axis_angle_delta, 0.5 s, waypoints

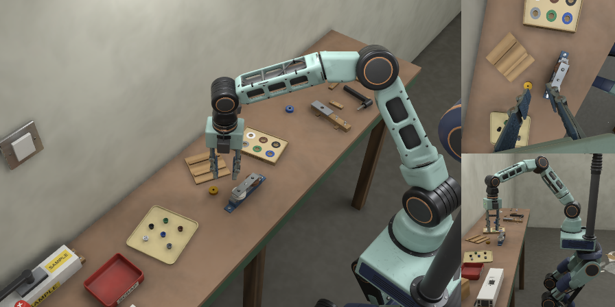R 512 231 98, 1 0 -100, -78 -63 -1, 40. Base. Camera -153 900 1186, 47 -49 -73, -72 -69 0

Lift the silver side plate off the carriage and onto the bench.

position: -4.3 -3.8 -2.4; rotation: 0.01 0.01 -1.00 36.1
base: 0.0 0.0 0.0
